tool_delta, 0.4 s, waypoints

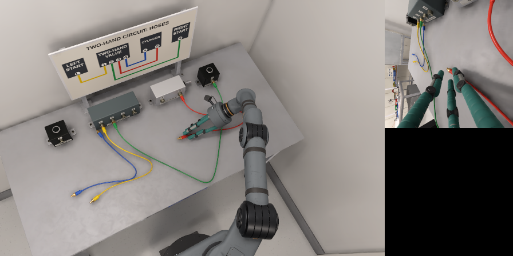R 127 1285 526, -73 63 -27, 0 39 92, 28. Camera 1326, 10 91 39, 99 -11 0

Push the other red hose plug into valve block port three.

R499503527502500499499
